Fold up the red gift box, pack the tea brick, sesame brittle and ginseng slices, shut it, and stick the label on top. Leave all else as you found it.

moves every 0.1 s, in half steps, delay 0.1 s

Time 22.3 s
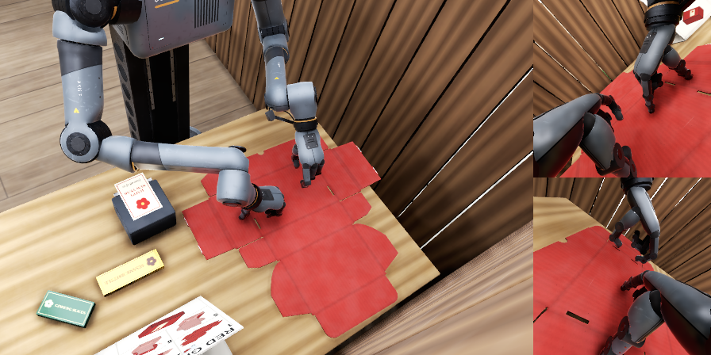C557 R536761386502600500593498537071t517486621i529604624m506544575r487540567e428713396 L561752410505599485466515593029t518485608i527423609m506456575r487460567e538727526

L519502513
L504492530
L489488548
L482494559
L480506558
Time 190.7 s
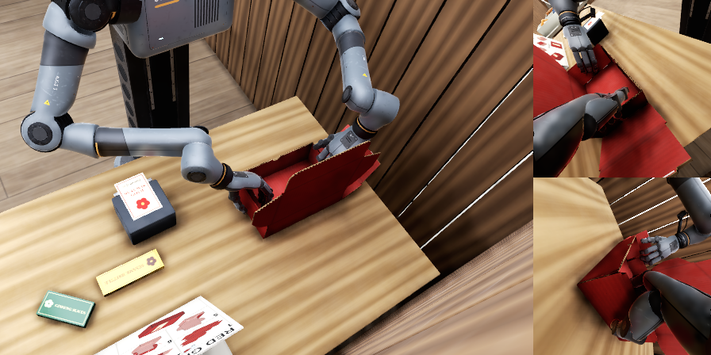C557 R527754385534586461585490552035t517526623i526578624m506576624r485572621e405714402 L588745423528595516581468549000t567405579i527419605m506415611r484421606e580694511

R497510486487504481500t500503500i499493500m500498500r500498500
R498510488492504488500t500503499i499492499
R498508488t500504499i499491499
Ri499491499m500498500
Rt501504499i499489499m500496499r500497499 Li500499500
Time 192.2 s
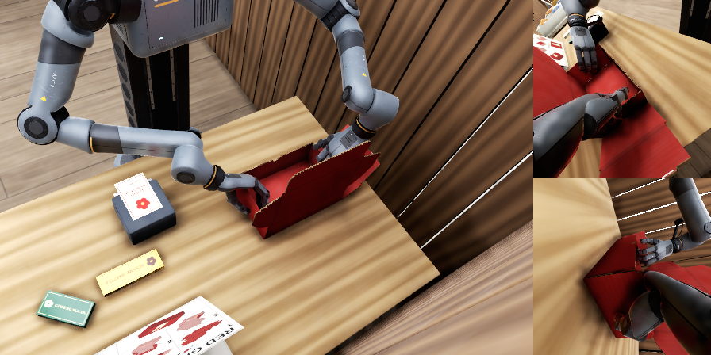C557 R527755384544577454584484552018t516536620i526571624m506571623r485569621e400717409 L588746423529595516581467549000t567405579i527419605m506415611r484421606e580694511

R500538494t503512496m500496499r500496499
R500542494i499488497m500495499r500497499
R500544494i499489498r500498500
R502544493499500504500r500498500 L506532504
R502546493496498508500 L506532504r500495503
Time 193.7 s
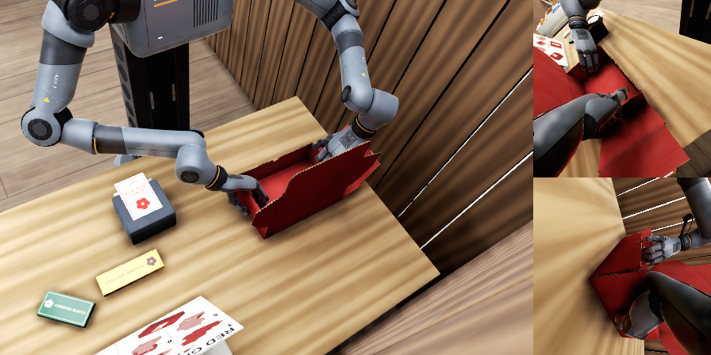C557 R527757384538580453585489551007t514537621i525560623m506562623r486563620e403717408 L587746423528595516581467549000t567405579i527419605m506415611r484421606e580694510

Rr500498500 L506532504
R504544492496500501500
R504544492494500502500
R504544492492498503500r500498499 Lr500496501
R504544494493498504500r500498499
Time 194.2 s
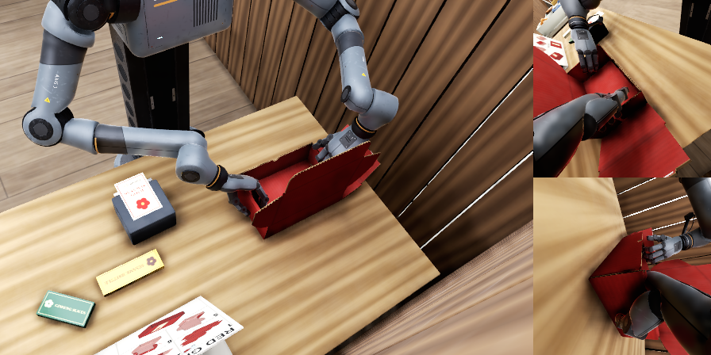C557 R527758384537580452586491551006t514538621i525558622m506561623r486562620e403718409 L587746423528594516581467549000t567405579i527419605m506415611r484421606e580694510

L506534504
hold
hold
Lr500497502
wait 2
R504544492t505518492i500494498m500499499 Li500498502
R502544493494498502500t505519492r500498500
R502546493492498503500t505522491i499491497m500496499
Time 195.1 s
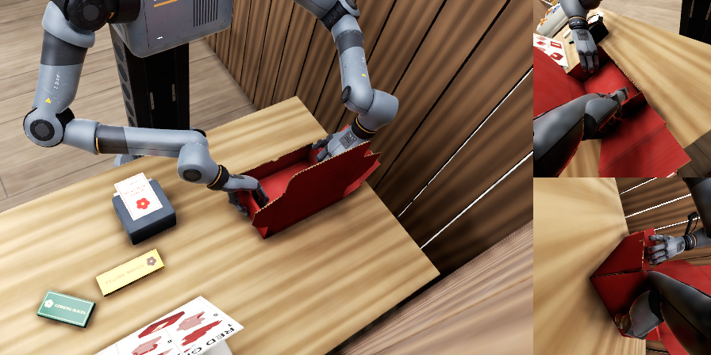C557 R527758384536580452586493551005t514538621i525558622m506561622r486561620e404718408 L587746423528595516581467549000t567405579i527419604m506415611r484421605e580694510

R504546494492498503500 Lr500496503
Rr500497499
R504546494494500502500 Li500497502
R504544492
Li500497501
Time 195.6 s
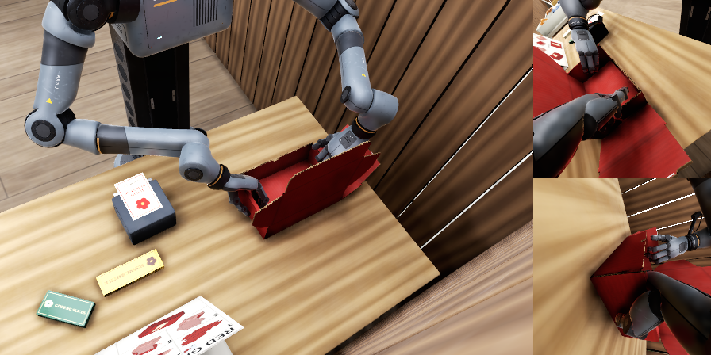C557 R527758384534580451586495551004t514538621i525558622m506560622r486560620e405718408 L587746423528595516581467549000t567405579i527420605m506415611r484422606e580694510

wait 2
R502544493t505518494i500494498m500499500r500498500 Li500497501r500496502
Rt505515495i500496499m500500501r500499500
R502546493t505513496i500497499m500501500 Li500497501
Rt504511496m500501500
Rt504510497i500498500
hold
Rt504510498i500499500
Rt504509497
Rm500501500
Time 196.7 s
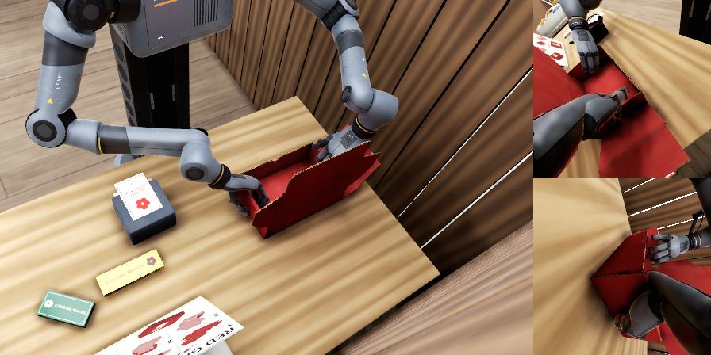C557 R527758384533581451586496551007t514536622i525558623m506561623r486560620e405718408 L587746423528595516581468549000t567405579i527419605m506415611r484422606e580694510

Rt504509497
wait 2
Rt504515496i500496499m500499500r500499500
Rt504518494i500494498m500497500r500498500
R501544491t505520493i499493498
R501546491m500497499
Rr500497499 Li500498502r500495501
R501544491
hold
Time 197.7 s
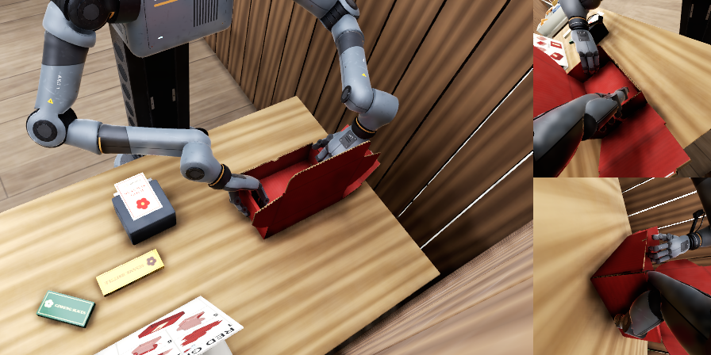C557 R527758384533581451586496551005t514537622i524557623m506559623r486559621e405718408 L587746423528595516581468549000t567405579i527419605m506415611r484421605e580694510

hold
Lr500497502
hold
Rt505520492 Li500496501
hold
Lr500497503
hold
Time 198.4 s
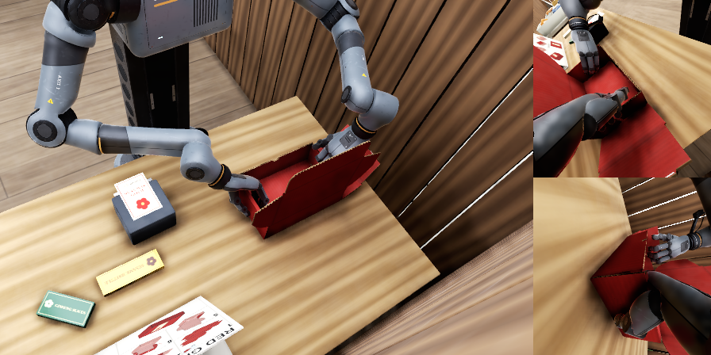C557 R527758384533581451586496551005t514537622i524557623m506559623r486559621e405718408 L587746423528595516581468549000t567405579i527419605m506415611r484421605e580694510

Rt505518494m500499500
R501546491t504516494i500495498r500498499 Li500497502
Rt504515495i500496498
Rt504515495
Rt504514496m500500499r500499500
Ri500497499m500501500
Li500498502r500496502
Rt504514495
hold
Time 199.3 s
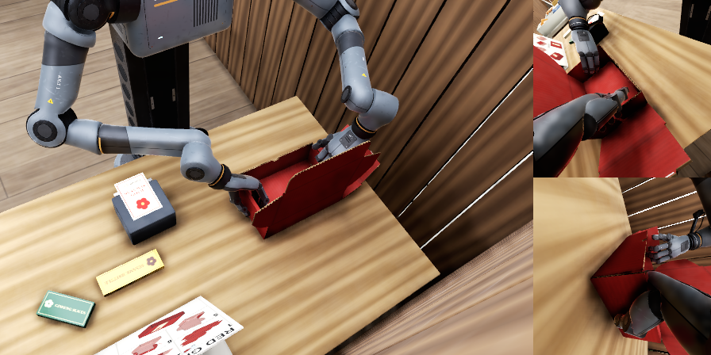C557 R527758384533581451586496551006t514536623i524557623m506560623r486559621e405718408 L587746423528595516581468549000t567405579i527419605m506415611r484422606e580694510

Li500497501
Rt504513496
R501548491
hold
R501550491
hold
hold
hold
Lr500495501
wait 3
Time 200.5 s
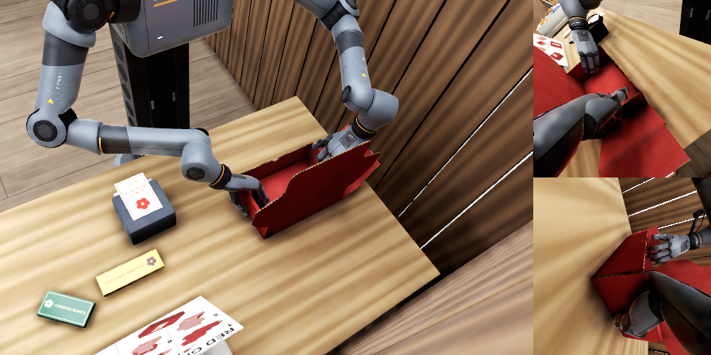C557 R527758384533581451586496551006t514536623i524557623m506560623r486559621e405718408 L587746423528595516581467549000t567405579i527419605m506415611r484421605e580694510

Lr500497502
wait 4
Lr500497503
hold
Lr500497503
Li500497501
hold
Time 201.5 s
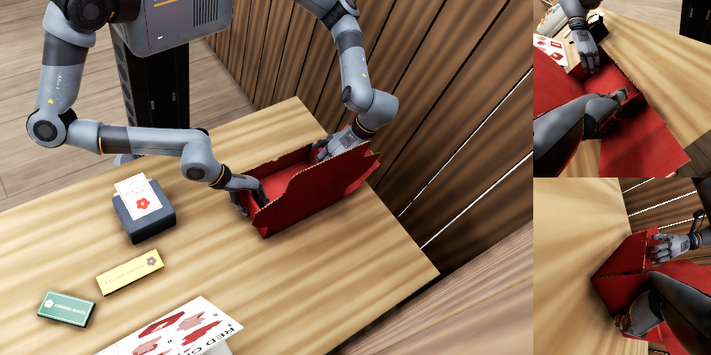C557 R527758384533581451586496551006t514536623i524557623m506560623r486559621e405718408 L587746423528595516581468549000t567405579i527419605m506415611r484422606e580694510

R501548489t504516495i500496499m500499500r500498499 Lr500496502
R499536490t505524490i499491497m500496499r500497499
R499522490t506525489
R501512491t506526489i499489496m500495499
R502506493 L506532506511500496500
R502506493m500495498 Lr500495502
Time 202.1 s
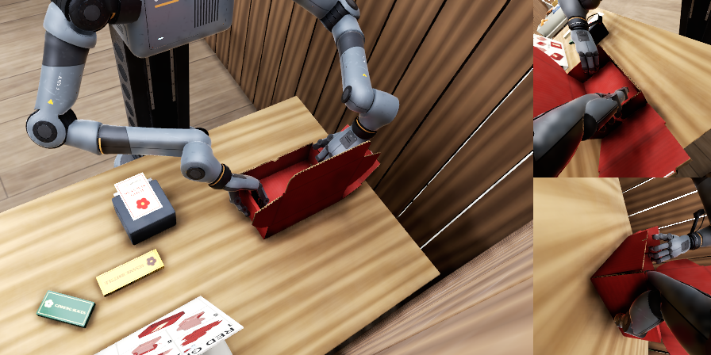C557 R527758384532581451586497551004t515538622i524558623m506559623r486560621e405718408 L587746423528595516581468549000t567405579i527419605m506415611r484422606e580694510

Ri499488495r500496498 L504532505
R502508493
Li500498502r500494502
hold
hold
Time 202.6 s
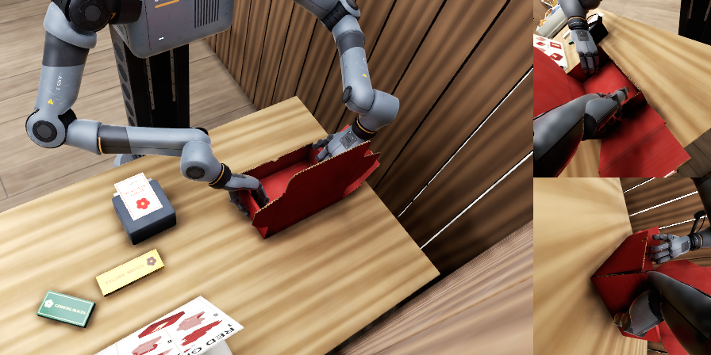C557 R526758384532580450586497551004t515538622i525558624m506559624r486560621e404718408 L587746423528595516581468549000t567405579i527419605m506415611r484422605e580694510

hold
Lr500495503
R502508493496498495500t503518493i499491497m500497498r500497499 L506532506
R504508492494498494500t502514495i500494498m500498499r500498499
R504506492491498492500t502511496i500496498m500499499 L506530506
R505504490489498491500t501510497i500497499r500499500 Li500497501
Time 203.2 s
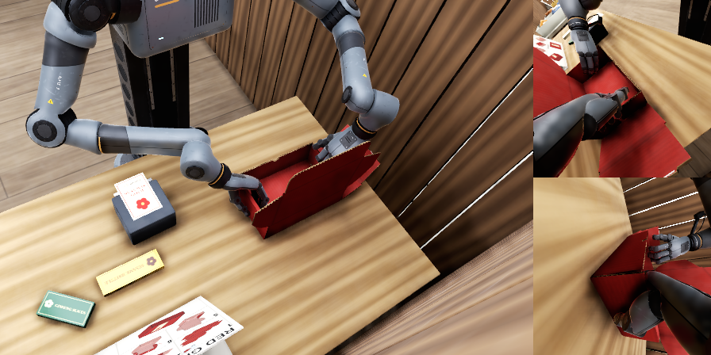C557 R527758384533579449586497551005t516537623i525558624m506560623r486560621e404718409 L587746423528595516581468548000t567405579i527419605m506415611r484421605e580694510

R504502488486498490500t500508497i500497499
R504500488483498489500t498507498i500498500m500499500
R505502490486498490500t498506498
Rt498505498m500499500
hold
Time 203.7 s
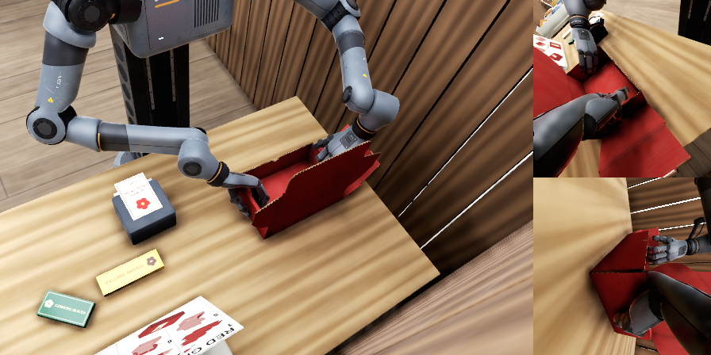C557 R527756383537573442586497552006t516537623i525559624m506560624r486561621e403720412 L587746423528595517581468548000t567405579i527419605m506415611r484421605e580694510

Rt499505499i500498499
hold
R502514493t499504499m500500499 Li500498501
R502524493
R502534493
R502542493496498499500i500499500m500501501 Lr500495503
R501546491494498502500t503506498
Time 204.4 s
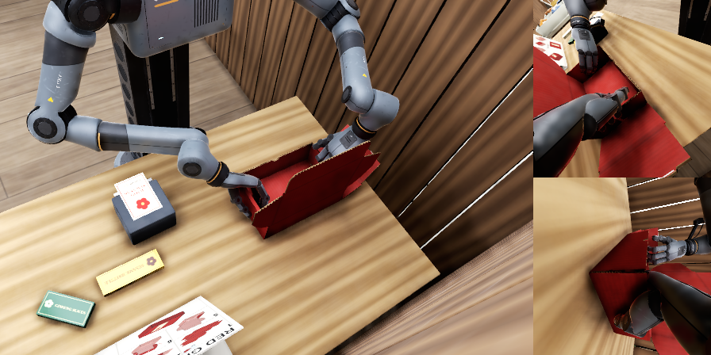C557 R528756383538572442586496552007t514536623i525558624m506560623r486560621e404720413 L587746423528595517581467549000t567405579i527419605m506415611r484421606e580694510

R499548492
R499548490492500503500
R499546490489500506500 L506534504
R501544489
R501542489488498502500 Lr500496502
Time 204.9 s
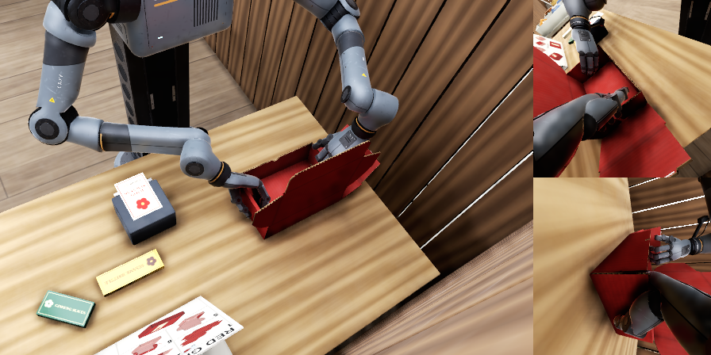C557 R528757383535574442586500552009t514535623i525558624m506561624r486559621e405720411 L587746423528595516581467549000t567405579i527419605m506415611r484421606e580694510

hold
R501542489
Li500498501
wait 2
R499542490490498497500t503511497i500498499m500499499r500499500
R498542488491498499500t503512497i500497499m500498500
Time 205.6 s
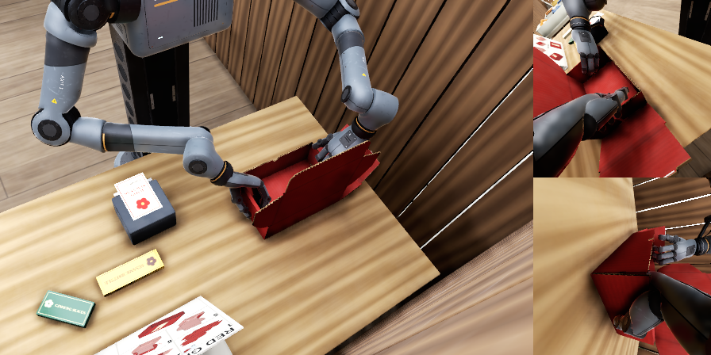C557 R528757383533574441586503552009t515534623i525558624m506561624r486559621e406720411 L587746424528595516581468549000t567405579i527419605m506415611r484421606e580694510

R498544488491498499500m500498500
R498544488489498499500m500499500r500499500
hold
hold
Rr500499500
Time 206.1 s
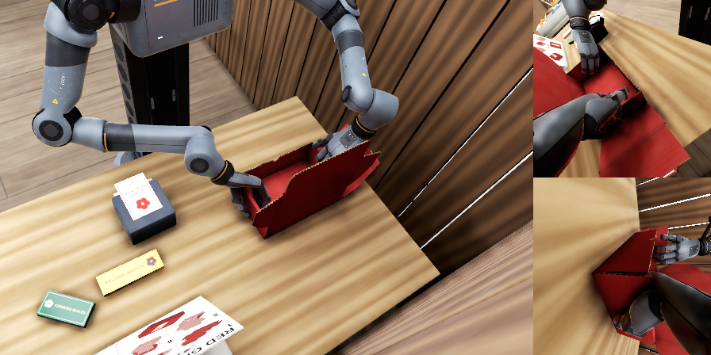C557 R528757383531573440586506552007t514535623i525558624m506559624r486558621e407720411 L587746424528595516581468549000t567405579i527419605m506415611r484421606e580694510

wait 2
R498548488t503510497i500498499r500499500
Rt503509497i500499499m500501500
R496550489t503508498i500499500
L507532502
Rt503508498i500499500
Rt503508498r500499500
hold
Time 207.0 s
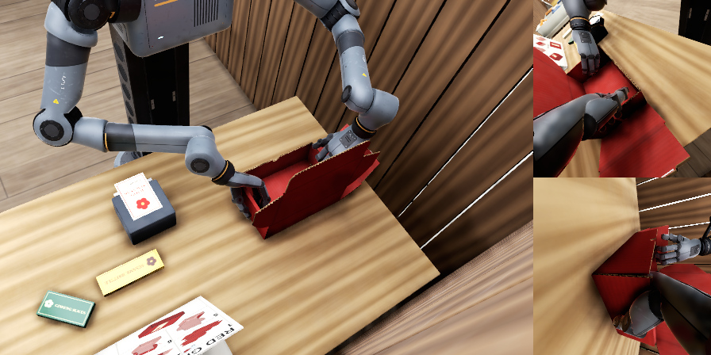C557 R528758383531574440586506551009t514534623i525558624m506560624r487557621e407721411 L587746424528595516581467549000t567405579i527419605m506415611r484421606e580694510

hold
R495548487t503508498
Ri500501500
hold
Lr500496502
R495548487
Ri500499500
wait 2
R495548485489498499500t503507498i500501500m500501500r500501500
R492548484486498503500t503503499i500502500r500503500
R492548484483498506500t502498500i500503501m500502501r500504500
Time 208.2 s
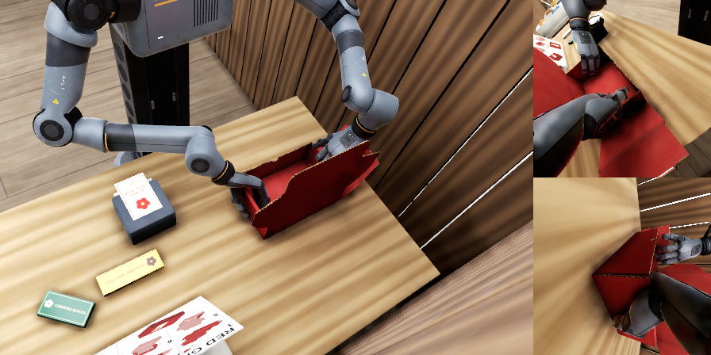C557 R527758383529574439585509551009t515534623i525559624m506561624r487557621e408720411 L587746424528595516581467549000t567405579i527419605m506415611r484421606e580694510

R490546482484498508500t501497500i500503501r500505500
R489544480484498508500t501497500i500503501
R487544481484500508500t501498500i500503501
R489546480i500503501r500501500
R490546482491500503500
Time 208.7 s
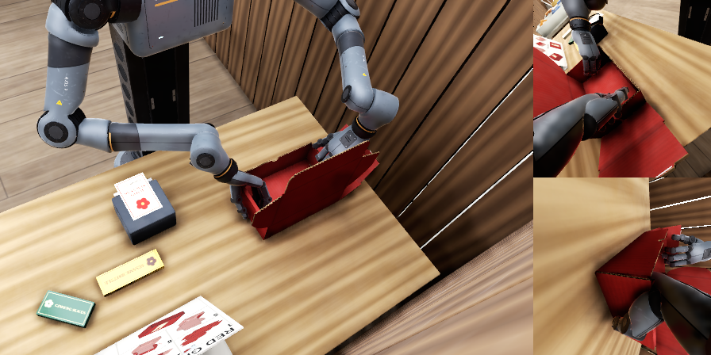C557 R527758383525571434584518551015t517530623i525562624m506562624r486562621e409721410 L587746424528595516581468549000t567405579i527419605m506415611r484421606e580694510

Lr500497502
hold
Ri500503501
hold
Rt500501500
R490548482
R490550482
Rt499501501i500503502 Lr500497502
R490550482
Rt500502500 Lr500498502
Ri500504502
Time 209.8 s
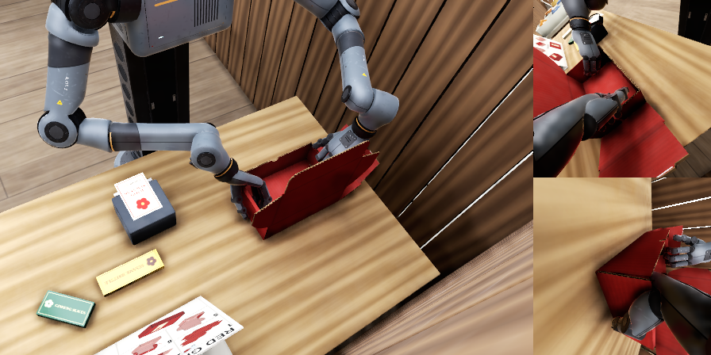C557 R527758383525571434583519552014t516531624i525561625m506562624r486563621e410721410 L587746424528595516581468549000t567405579i527419605m506415611r484421606e580694510

Ri500505501
hold
Ri501506501 Li500498502r500497502
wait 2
R491548480489502499500
R492544477484502495500i500506502
R494542477479500494500 Li500497501
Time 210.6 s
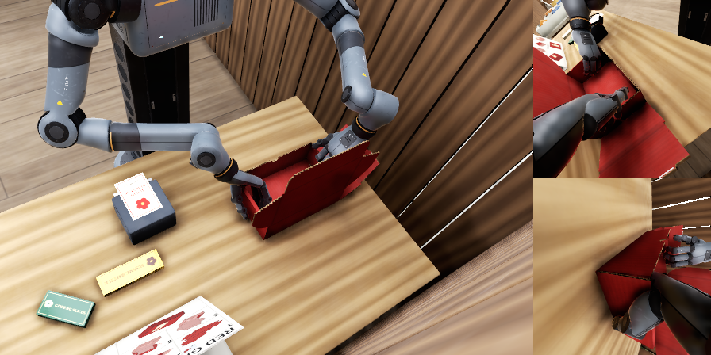C557 R527758382524570433584519551014t517531624i525562624m506562624r486563621e410721410 L587746424528595516581468549000t567405579i527420605m506415611r484421606e580694510

R496540476478500493500
hold
Ri500498499 Li500497501
R495544480487498494500t500501499i500496499
Ri500496499
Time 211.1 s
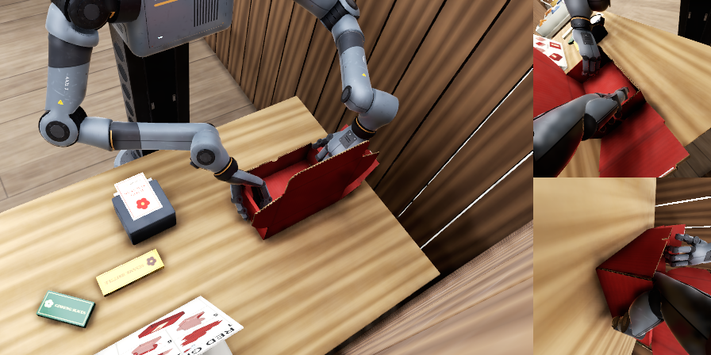C557 R527757381525566429584521549016t517531624i525566626m506562624r486563621e409722412 L587746424528595516581468549000t567405579i527420605m506415611r484422606e580694510

Li500497501
hold
hold
R495544479i500498499 Li500497501r500497502
R495546479t500500501
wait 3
R495546480
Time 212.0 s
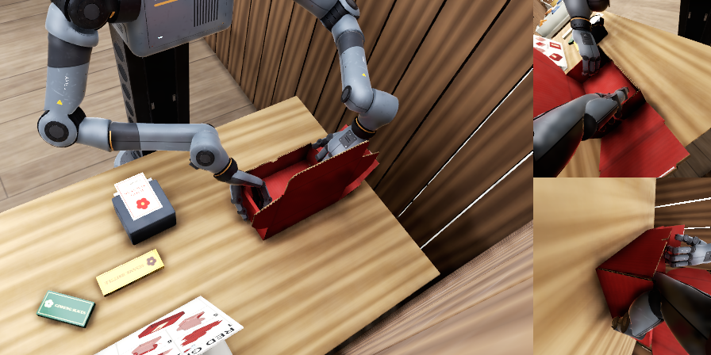C557 R527757381526567430584520550016t517530624i525563625m506562624r486563621e409721411 L587746424528595516581468548000t567405579i527419605m506415611r484421606e580694510

Ri500498500
hold
hold
R495548480t501501499 Lr500498502
hold
hold
Rt500501500
R495548480
Lr500499502
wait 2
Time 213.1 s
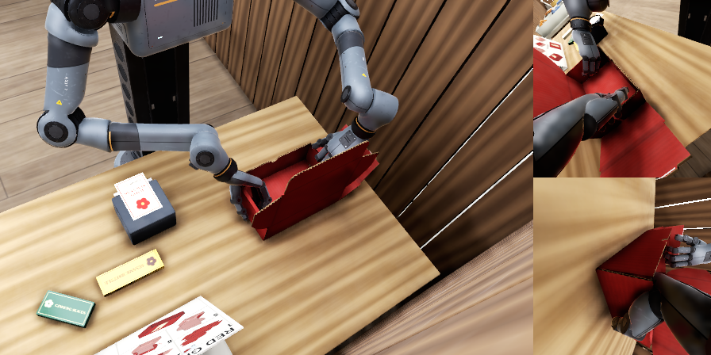C557 R527757381526567430584520551015t517531623i525563625m506562624r486563621e409721411 L587746424528595516581468548000t567405579i527419605m506415611r484421606e580694510

Rt500502500
hold
hold
Rt499501500
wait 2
R496550482 Lr500499502
Ri500499499
Rt501501500
hold
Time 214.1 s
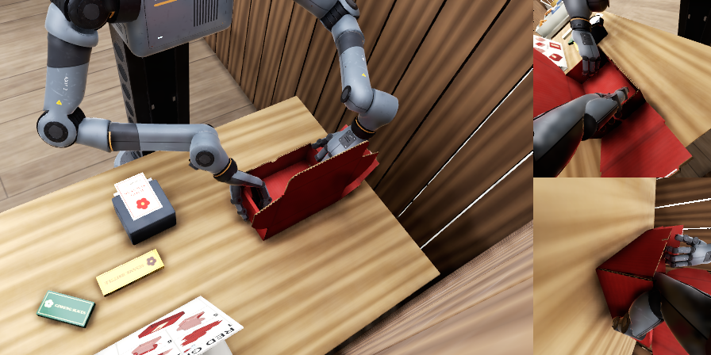C557 R527757381526567430584521551015t516531624i525562624m506562624r486563621e409721411 L587746423528595516581468548000t567405579i527419605m506415611r484421606e580694510

hold
hold
R496546482485502493500
Ri500499500
hold
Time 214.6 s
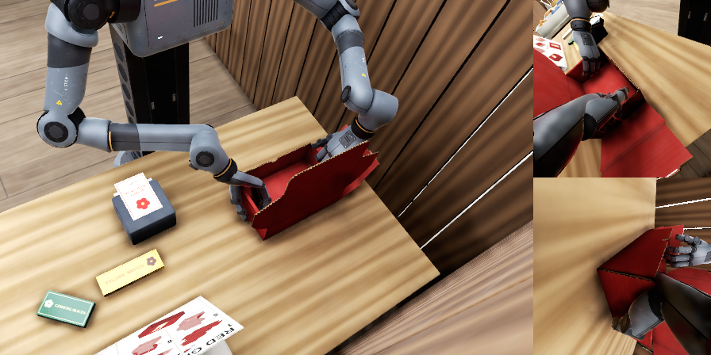C557 R527758381526567430584521550015t517531624i525562624m506562624r486563621e409721411 L587746423528595516581468548000t567405579i527419605m506415611r484421606e580694510

hold
Ri500499500
Ri500501500m500498500r500497500
R495536487492500494500m500495500r500495500
R494530489501500496500r500495500
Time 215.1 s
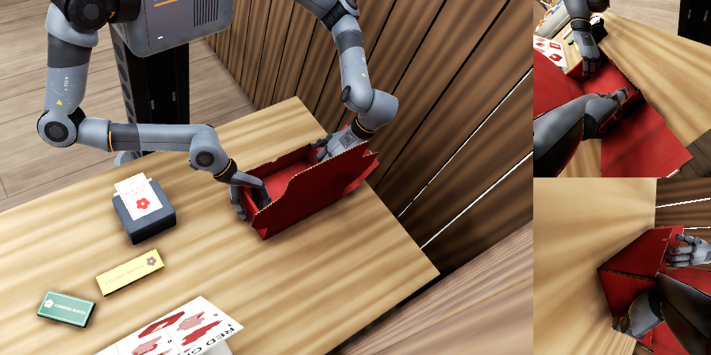C557 R527758381526567430584520550015t517531624i525563624m506561625r486561621e409721411 L587746423528595516581468548000t567405579i527419605m506415611r484421606e580694510

R496522493504500494500m500495500r501494500
R496520495507498496500t501508498i500498500m500499499r500498500
R496520499512496498500t502517495i500494499m500496498
R494520502515496499500t502523491i499491497m500494496r500500499
R494520500511496501500t502518493r500499499
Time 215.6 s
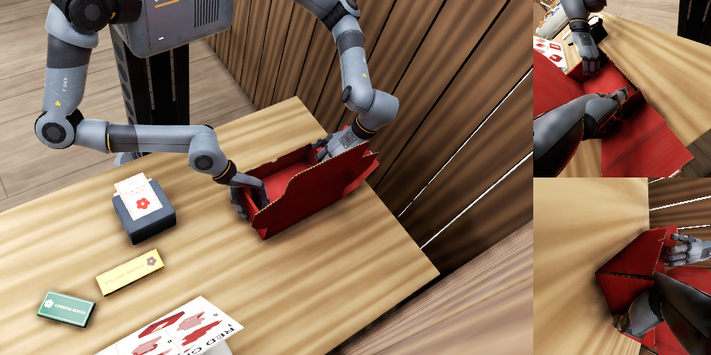C557 R527758382526573436584515552007t517536623i525559623m506558624r487556621e408720409 L587746423528595516582468548000t567405579i527419605m506415611r484422606e580694510

Rt503519493i499491497m500493497r500496498
Rr500497499 Li500498501
Ri499491497 Li500498501r500498502
R496520499 L508528506i500498501
R496524499 L506496506i500498501
R496528501 L504458505513494494500i500498501r500498502
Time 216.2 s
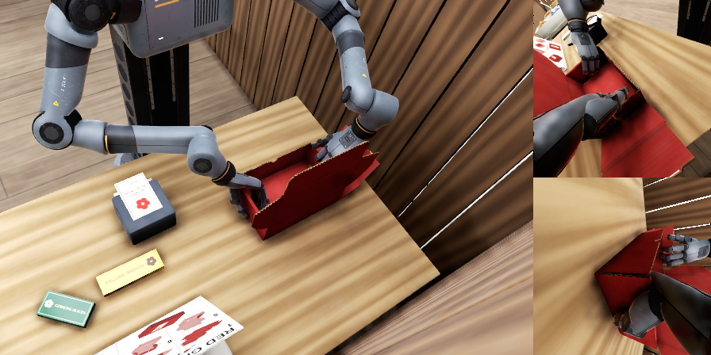C557 R527758382527575439584513553004t516537622i525558623m506557624r487556621e408719408 L587746423528595516582468548000t567405579i527419605m506415611r484422605e580694510

R494530500t503521492m500495498 L500426500508494493500
L496418499503494497500i500501499r500501499
L497444499496492508500i500502499r500501498
R494530500 L504472501489490518500
L509490501485490524500
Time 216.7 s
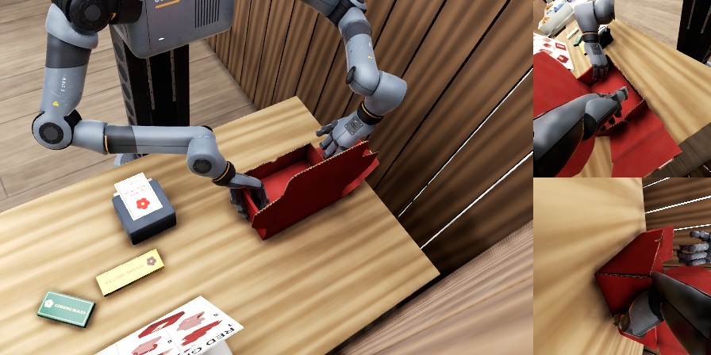C557 R527759382528575440584512554004t516536623i524557623m506556624r487555620e407719408 L586730424527594520579466551000t567405579i527418605m506415611r484421606e583689510

R494532500 L506492500483490525500
L504492501483490525500
L504492501482490523500
L506496498488492515500
hold
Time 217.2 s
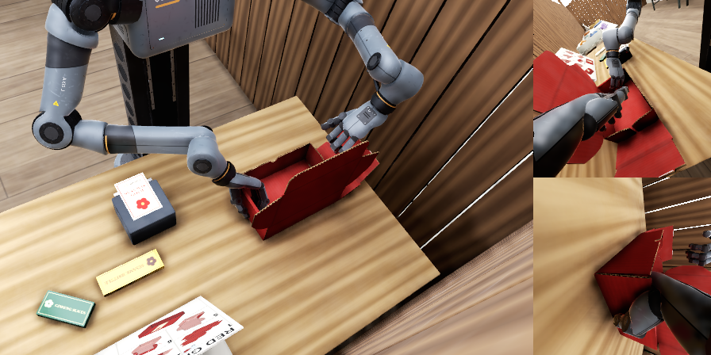C557 R527759382528575440584512554004t516536623i524557623m506556624r487555620e407719408 L587726425503600505578494562000t567405579i527419605m506415611r484421605e581692518

L502504495501500502500
L501504496
hold
L501502497t506507505i500498505m500499501
Lt512534522i500491515m500495505r500498503
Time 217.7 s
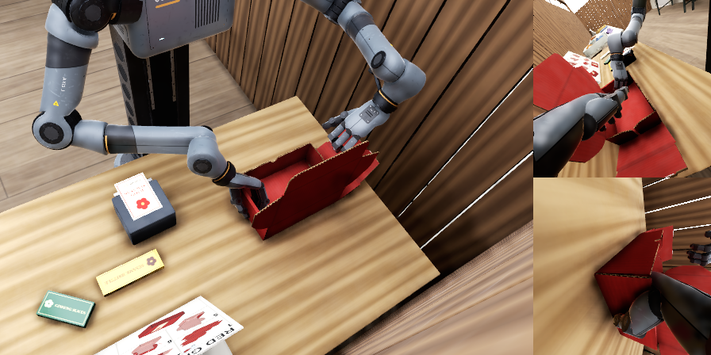C557 R527759382528575439584512554004t516536623i524557623m506556624r487555620e407719408 L587726425502600504578496563000t568406580i527418606m506415611r484421605e581692518

Lt497565538i502476516m500488510r499489511
Lt462586539i502479511m500482511r499481514
Lt441576522i501490505m500488507r498478511
Lt453547505r499487505
Lt476522496i500500501m500496501
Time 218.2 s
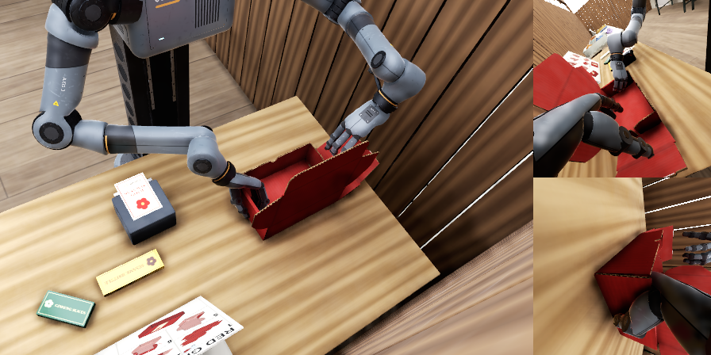C557 R527759382528575440584512554004t516536623i524557623m506556624r487555620e407719408 L587726425502600504578496563092t526505625i529395624m506397624r482396621e581692518

Lt491508498r500497500
hold
hold
L513506508496488501500t499498500i500502500m500503500r500502500
L524510519491478505500t500493502i499507501m500508500r501508500
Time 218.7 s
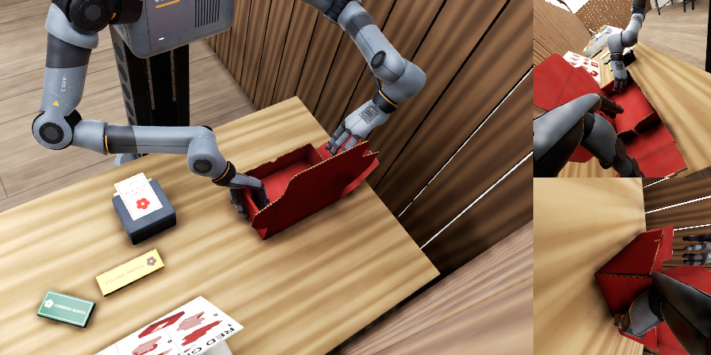C557 R527759382528575440584512554004t516536623i524557623m506556624r487555620e407719408 L587726425502600504577496563096t517513622i529396624m506393624r482393621e581692518

L530512526489474506500t500487502i499510500m500512500r501511500
L530510526489472506500t500487501i499508499m500512500r501511500
L529510524489472506500m500512500r501511500
L529512522489474506500t500495500i499506499m500512500r501511500
L529512522489474506500i499510499m500512500r501511500
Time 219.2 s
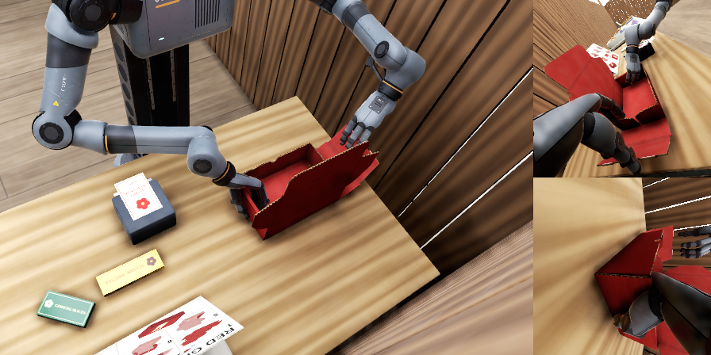C557 R527759382528575440584512554004t516536623i524557623m506556624r487555620e407719408 L595728432497600494559507581071t517497626i528410625m506411624r484410621e577693530

L529512522489474506500t500497498i499510500m500505500r500505500
L527512524489474506500t500491499i500505500m500504500r500505500
L527512524491472505500t500498500m500501500
L529512524491472503500t500490500i499507499m500505499
L529510522489474504500t500496500i500501500m500501500
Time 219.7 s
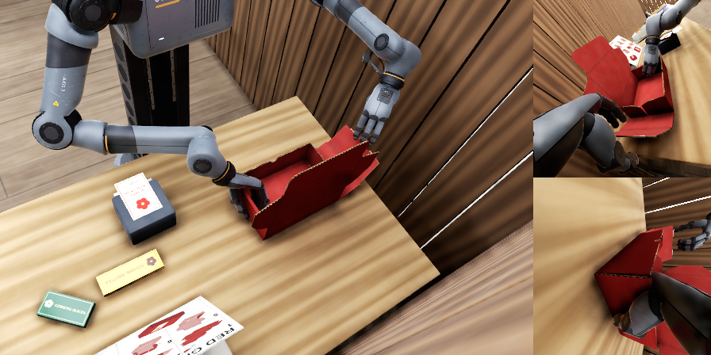C557 R527759382528575440584512554004t516536623i524557623m506556624r487555620e407719408 L602731439495598483536518592055t517492624i527420625m506420624r484419621e570696542

L527512523489474506500t500493500i500503500m500502500
L526514521489474506500t500499500i500497501m500498501
L525518519491474505500i500498500
L520530516491476505500
L514552510
